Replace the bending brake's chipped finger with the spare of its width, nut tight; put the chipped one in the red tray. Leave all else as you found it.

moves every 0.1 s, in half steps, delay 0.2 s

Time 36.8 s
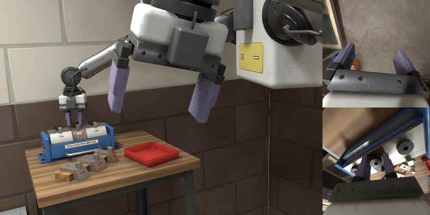C512 R413572540500600500600500498032e486493558 L496524339471594516592523531094e579512303

R500500500500606500486
R500500500500584500500
R501500498500556500500
R500500500500528500500
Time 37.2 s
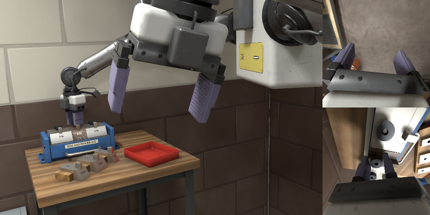C512 R413572540500600500571500429032e486492557 L496524339471594516592523531094e579512303

hold
hold
hold
hold
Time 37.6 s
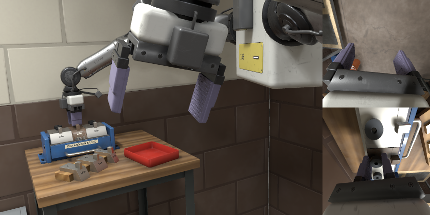C512 R413572540500600500557500418027e486492557 L496524339471594516592523531094e579512303

hold
R502500501500456500500
R502500501500410500500
R502500501500388500500
R502500501500386500500e499502502
R502500501500384500500
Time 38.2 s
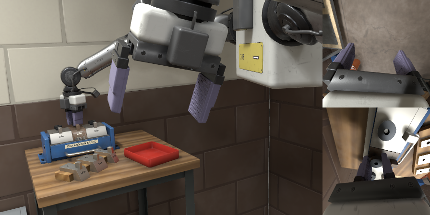C512 R413572540500600500584500446027e486493557 L496524339471594516592523531094e579512303

R502500501500384500500
R502500501500386500500
R502500501500386500500
R502500501500384500500
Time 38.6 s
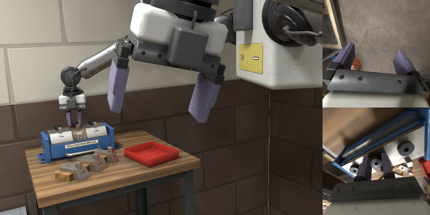C512 R413572540500600500597500524027e486494558 L496524339471594516592523531094e579512303

R502500501500384500500
R502500501500386500500
R502500501500386500500
R502500501500386500500
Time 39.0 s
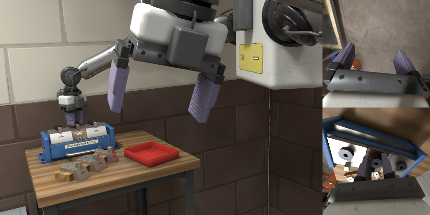C512 R413572540500600500549500587027e487496559 L496524339471594516592523531094e579512303

R502498501500386500500e501500502
R502498501500386500500
R502496501500384500500
R502496501500384500500
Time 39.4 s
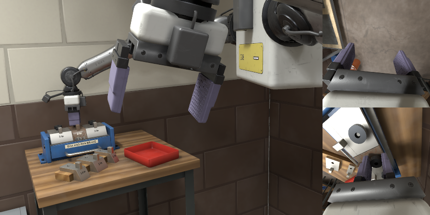C512 R413572540500600500472500596027e487497559 L496524339471594516592523531094e579512303

R502496501500386500500
R502498501500386500500
R502498501500386500500
R500498500500386500500e500500500
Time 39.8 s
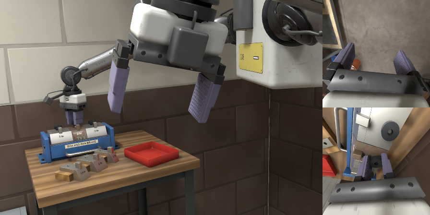C512 R413571540500600500411500545027e488498560 L496524339471594516592523531094e579512303

R500498500501394498500
R500498500500430500500
R500500500500472500500
hold
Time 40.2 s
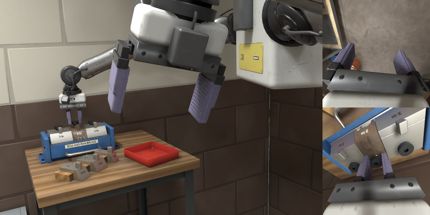C512 R413571540500600500404500471027e488498560 L496524339471594516592523531094e579512303

hold
R500494500
R500486500
R502472501500504500500
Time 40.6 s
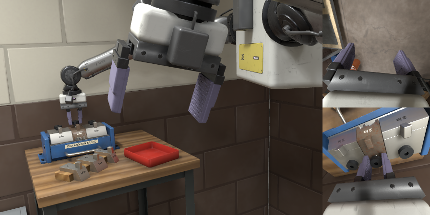C512 R413571540500600500406500466027e488498560 L496524339471594516592523531094e579512303

R503464503500512500500
R514464508500522500500
R527472514500532500500
R542486520500538500500
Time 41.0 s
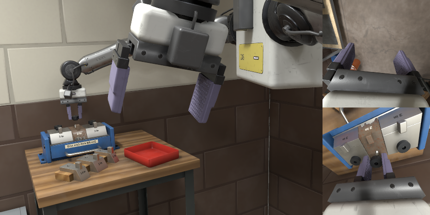C512 R414565540500600500404500472027e489496562 L496524339471594516592523531094e579512303

R551498527500538500500
R557506528500538500500
R557508528500540500500e541486547 Le500498500
R557508528499540498500
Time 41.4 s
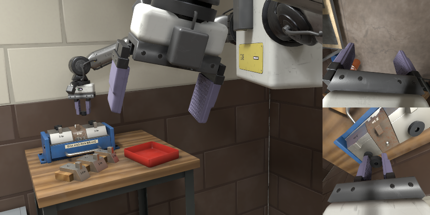C512 R423563545500600500400500497027e495492570 L496524339471594516592523531094e579512303

R557506528499538498500
R557506528500538500500
R557506528500538500500
R557508528500540500500
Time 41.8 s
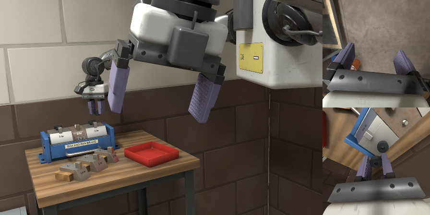C512 R434564550500600500403500525027e504490580 L496524339471594516592523531094e579512303

R557508528500540500500
R557508528500538500500
R557506528501538498500
R556506530501538498500
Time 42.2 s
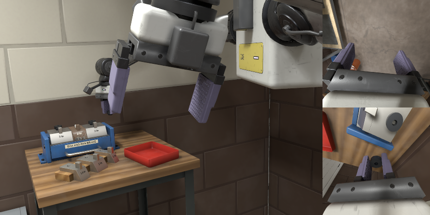C512 R446566556499600500414500551027e514490588 L496524339471594516592523531094e579512303

R555506528500540500500
R553510527500540500500
R549518524500538500500
R540532521500538500500e527504514
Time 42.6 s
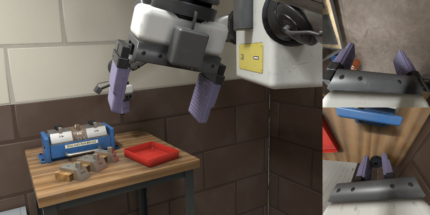C512 R458567562500600500432500573027e525491595 L497524339471594516592523531094e579512303

R531546515500538500500
R522554510500538500500
R520560510500538500500
R518562509500538500500
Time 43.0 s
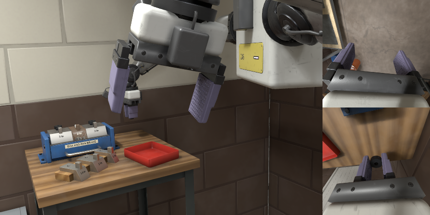C512 R465575566500600500454500589027e532492598 L496524339471594516592523531094e579512303

R518562509500538500500
R518560509500536500500
R516554509500532500500
R510542507500522500500
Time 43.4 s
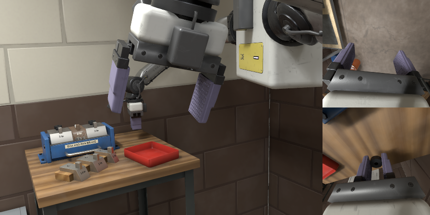C512 R469587568500600500480500598027e531496597 L496524339471594516592523531094e579512303

R505530504500512500500
R502518501
R500512500500502500510
hold
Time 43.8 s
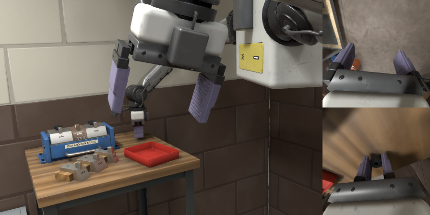C512 R471596569500600500494500600027e530499597 L496524339471594516592523531094e579512303

hold
hold
hold
hold
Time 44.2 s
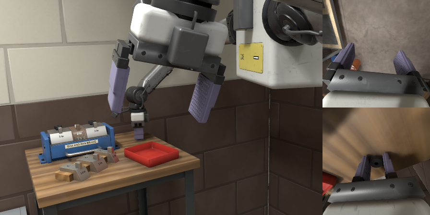C512 R471597569500600500495500600036e529500596 L496524339471594516592523531094e579512303

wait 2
R500486500
R499468498501502502500
R493444496507508506500
R487428494512516508500e512472508
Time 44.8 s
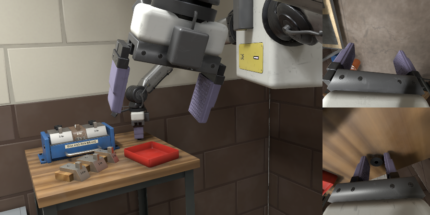C512 R471595569500600500495500600037e530500596 L496524339471594516592523531094e579512303

R480416490516524511500
R475414487519530514495
R473422484519532516500
R467432478518530517500
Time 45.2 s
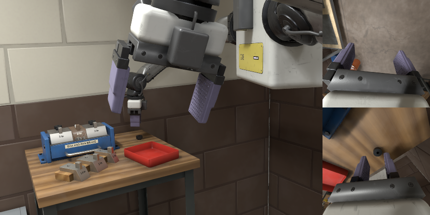C512 R468580567494599509508491599037e533495598 L496524339471594516592523531094e579512303

R457452469517530519500
R447472458516528523500
R443484451514528525500e432494467
R444488449513528527500e430494462
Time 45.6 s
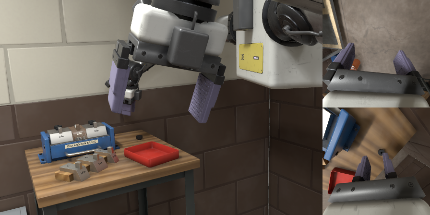C512 R461567562484596524531481593032e530492597 L496524339471594516592523531094e579512303

R441488450513528527500
R441490450513526527500
R444488449513526527500
R444488449513528528500
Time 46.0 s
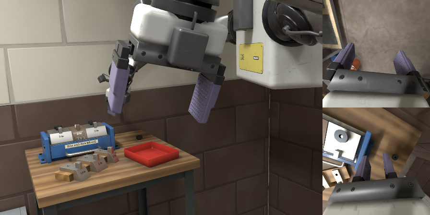C512 R449565552473589538552480583032e515491589 L496524339471595516592523531094e579512303

R444488449513528528500
R443488451513528527500
R443486451513526527500e437506428
R443488451513526527500e437506420
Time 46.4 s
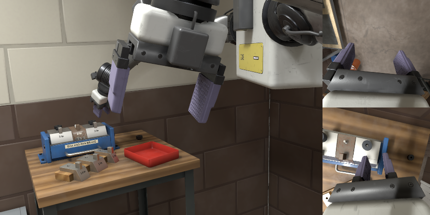C512 R437562541466578552571485569032e502493578 L496524339471595516592523531094e579512303

R446488450513526527500
R449488453511526526500
R459490462511520522500
R472494474508514515500
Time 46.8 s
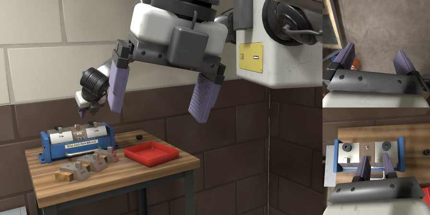C512 R425560531463566565584494553032e489495562 L496524339471595516592523531094e579512303

R487496488
R495498496
R500498500500500500500
R500500500
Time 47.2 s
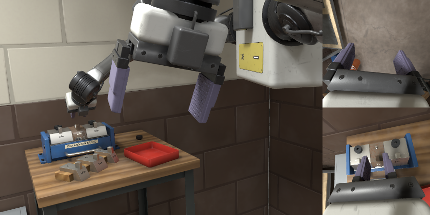C512 R420558526464560572589500545032e483497552 L496524339471595516592523531094e579512303

R500502500
R496510507
R492520512
R488532520
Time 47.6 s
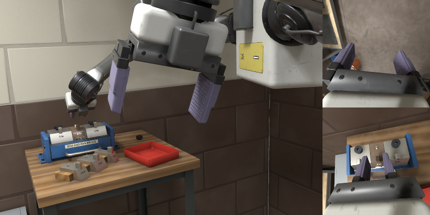C512 R420559526464560571589500545032e483497552 L496524339471594516592523531094e579512303

R485538523
R488538520
R491530516
R495522511
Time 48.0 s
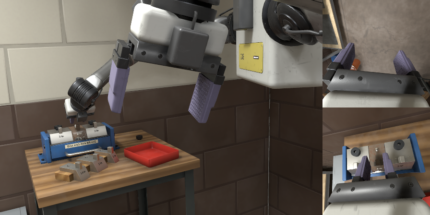C512 R417565531464560572589500545032e484500552 L496524339471594516592523531094e579512303

R498514508
R499508504
hold
hold
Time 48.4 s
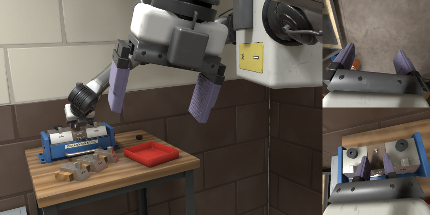C512 R417569533464560571589500546032e484503551 L496524339471594516592523531094e579512303

R500498500500500500468
hold
hold
hold
hold
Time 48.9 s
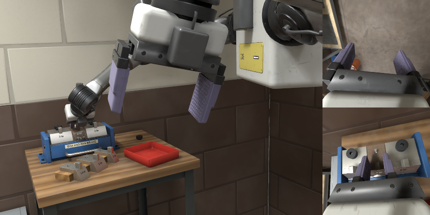C512 R417569533464560572589500545032e484503551 L496524339471594516592523531094e579512303

hold
hold
hold
hold
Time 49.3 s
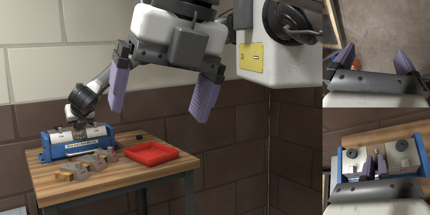C512 R417569533464560571589500545012e484503551 L496524339471594516592523531094e579512303

hold
R500494500
R500486500
R498470499
R499454498
R506436493500500500500
R516428486498500499500e505456518
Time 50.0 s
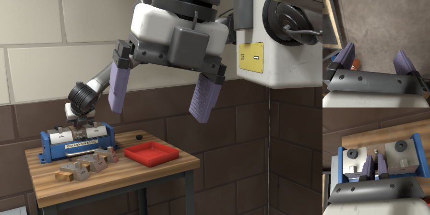C512 R417567533464560571589500546012e484502552 L497524339471594516592523531094e579512303

R537428471496498499500e509454521
R559442458495496496500e509464519 Le498504501
R581474456491494493500e512478524
R593508464490494493500
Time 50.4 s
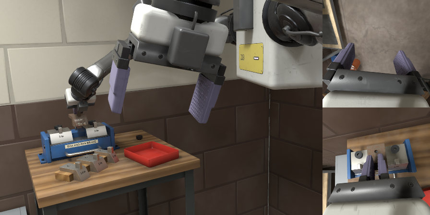C512 R421554530464562570589500546012e485495556 L497524339471594516592523531094e579512303

R601528472488492492500
R603538473486492490500
R605544473486492490500
R607546474486492490500e520528526
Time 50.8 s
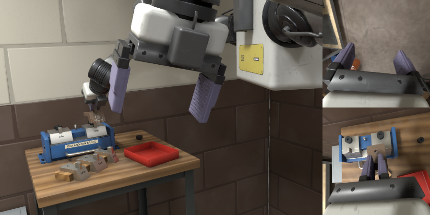C512 R439553522463568563586500551012e489493562 L497524339471594516592523531094e579513303

R609546474484490489500e519526522
R607544474484490489500e517530519
R607546474486492490500e515538514
R603544475486492490500e512538508
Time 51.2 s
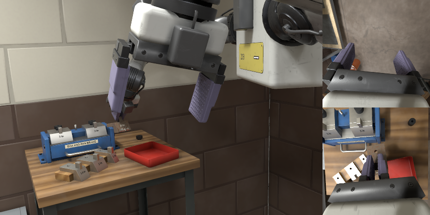C512 R460562516465577553583499556012e493499567 L497524339471594516592523531094e579513303

R583534479490494493500e509530507
R558522487491496495500e508524502
R529510493e504512501
hold
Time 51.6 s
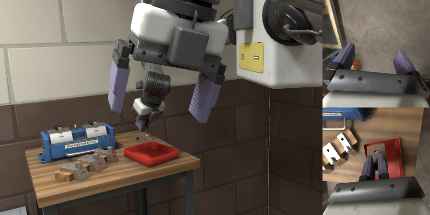C512 R480571512467584543579500561012e495506569 L497524339471594516592523531094e579513303

hold
hold
R502510501
R502524501500498500500
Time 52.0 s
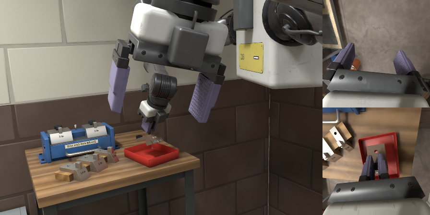C512 R484573511467585541579500561012e496508569 L496524339471594516592523531094e579513303

R502540499
R502546499
R502542501
R502528501501500498500e498512493
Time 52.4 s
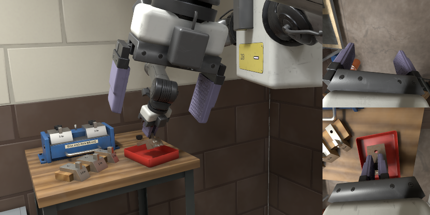C512 R484578511467585541578500562012e496511569 L497524339471594516592523531094e579513303

R500514500e497504495
R498508499500500500520e499502498
hold
hold
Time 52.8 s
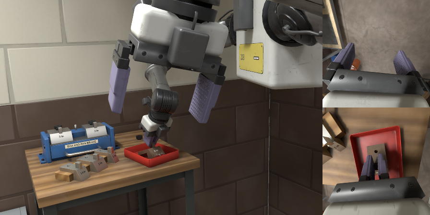C512 R485585511468585541578500562012e496514567 L497524339471594516592523531094e579513303

hold
hold
hold
hold
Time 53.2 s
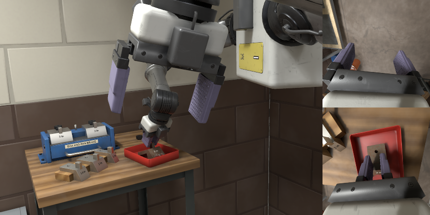C512 R484585511467585541578500562025e496515567 L496524339471594516592523531094e579513303

hold
R502486499
R500470494
R484456483503494503500
R462454473508488508500
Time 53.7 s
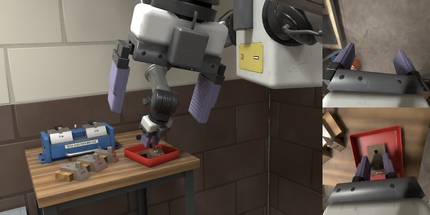C512 R485585511467585541578500562032e496514567 L497524339471594516592523531094e579513303

R433468458513482514500e459476453
R410484450516476519500e453480437
R398490442517472521500e453482429
R398492442517472521500e459480432
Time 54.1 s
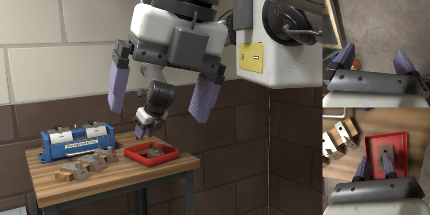C512 R477577506460581543573501568032e491510562 L497524339471594516592523531094e579513303

R397492444517472521500
R403492446517472519500
R423494456512478516500
R446496470509484511500
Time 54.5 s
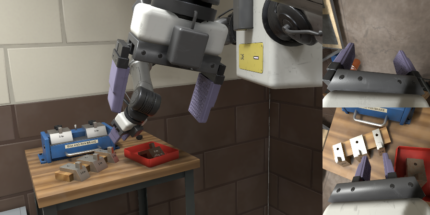C512 R456575494440568542559501581032e483506548 L496524339471594516592523531094e579513303

R475498487505490505500
hold
R500500500
hold
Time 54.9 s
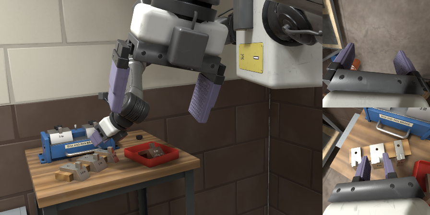C512 R444574487430560539548499588032e480505540 L496524339471594516592523531094e579513303

R499502502
R497510503
R492522506
R485534508e500512494
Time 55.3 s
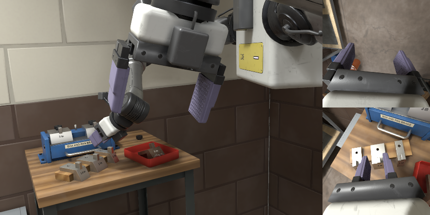C512 R444574487430560538548500588032e480505540 L496524339471594516592523531094e579513303

R483540510
R483536510
R487530509
R490522506
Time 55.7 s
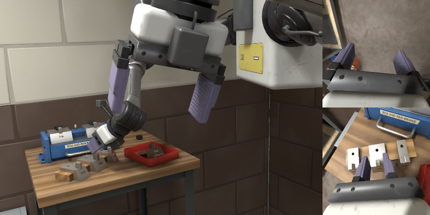C512 R441581489430560539548500588032e480508540 L496524339471594516592523531094e579513303

R493514504
hold
R499502502
hold
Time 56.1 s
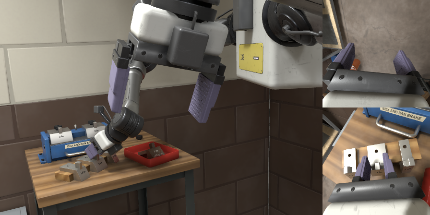C512 R439585490430560539548500588032e480511539 L496524339471594516592523531094e579513303

hold
R500500500500502500468
hold
hold
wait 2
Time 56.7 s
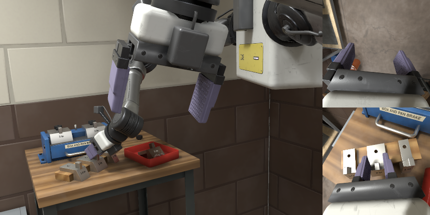C512 R439585490430560539549500587032e480511539 L496524339471594516592523531094e579513303

hold
hold
hold
hold
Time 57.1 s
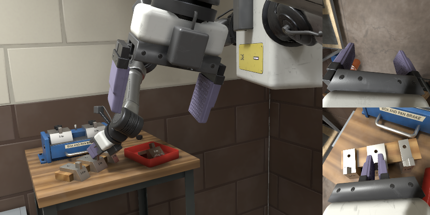C512 R439585490430560539549500587012e480511539 L496524339471594516592523531094e579513303

hold
R501488498
R502474499
R502452501
R498438508499504502500e498462514
R484432527499514502500e500458521
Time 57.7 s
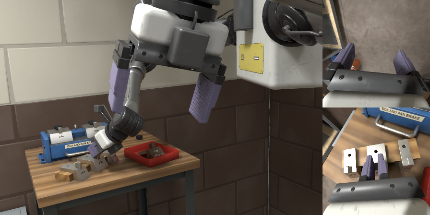C512 R440583490431561539549499587012e480510540 L497524339471595516592523531094e579513303

R469438552499526502500e505462528
R456444577501534502500e509470534
R451448588501538502500e510468532
R448448589500540500500
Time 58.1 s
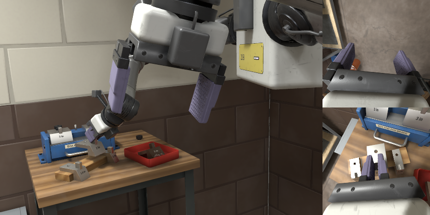C512 R437571495434561545557500582012e481502544 L497524339471594516592523531094e579513303

R449450587500540500500
R449450587501540502500
R452456584501536502500
R459478574500528500500
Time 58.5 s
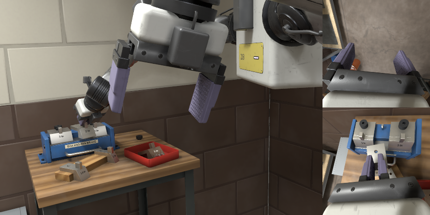C512 R427561514450561561577500564012e483497551 L497524339471594516592523531094e579513303

R467502559500518500500
R478516542
R487518523501502502500
R495512511
